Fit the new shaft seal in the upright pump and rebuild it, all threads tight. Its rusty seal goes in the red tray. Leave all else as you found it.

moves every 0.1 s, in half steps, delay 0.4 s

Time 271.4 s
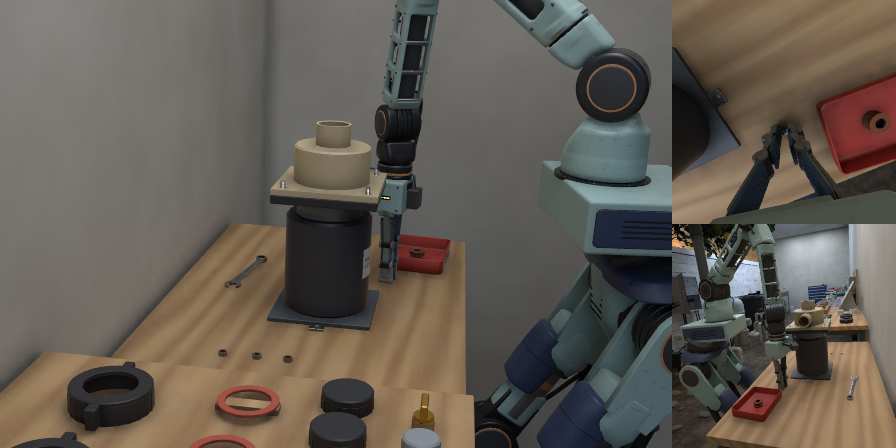C516 R533638643500600500534500594012e548484621

R500492500500496500500
R500480500500492500500
R500468500500484500500
R499460498500476500500
R499452498500470500500
R500446500500464500500
R500444500499462498500e531464470
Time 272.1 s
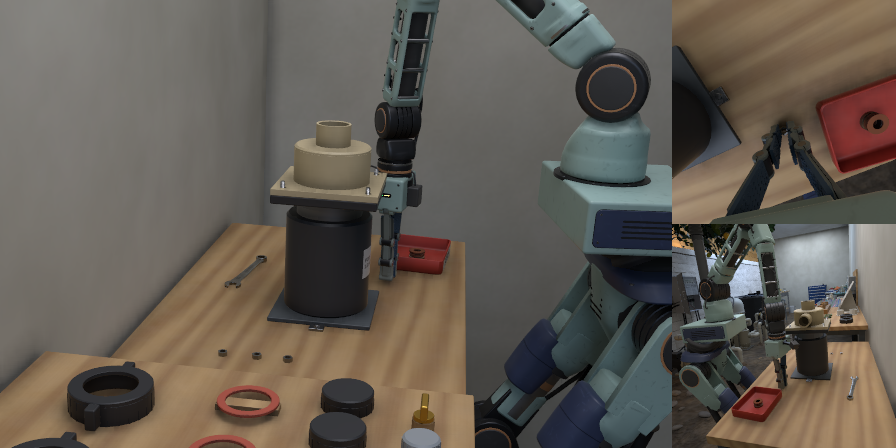C516 R533636643499600500532500595012e549482620

R501446497499464498500e531468470
R498446497500462500500
R500446496500462500500
R498444497500462500500
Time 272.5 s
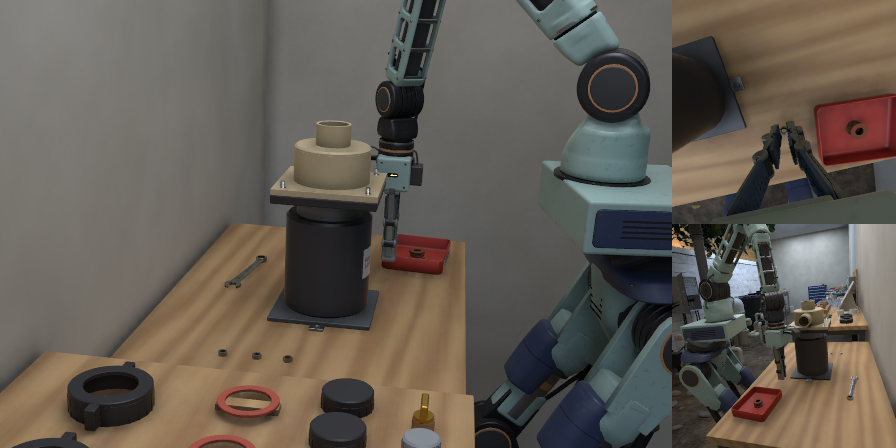C516 R533625643499600500510500600012e555474616

R498444497500462500500
R497444495500464500500
R497444495500464500500
R496446493499462498500
